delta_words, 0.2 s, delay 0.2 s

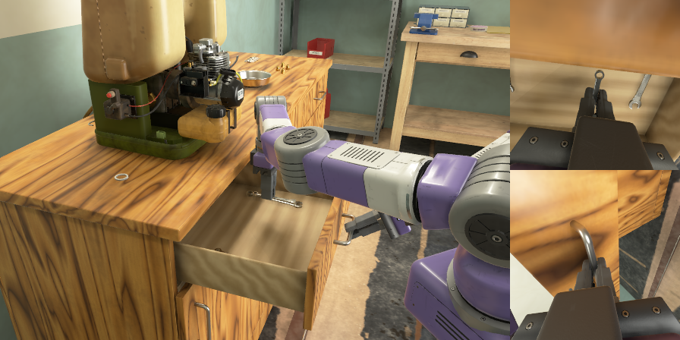R 233 574 842, -87 48 3, 47 87 -16, 10. L 39 547 967, 0 100 0, 39 0 92, 8. Camera 1315, 0 44 90, 100 -1 0

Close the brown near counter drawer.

R right 0 tipaway 0 close 9 L left 4 down 61 away 2 tipaway 0 close 8
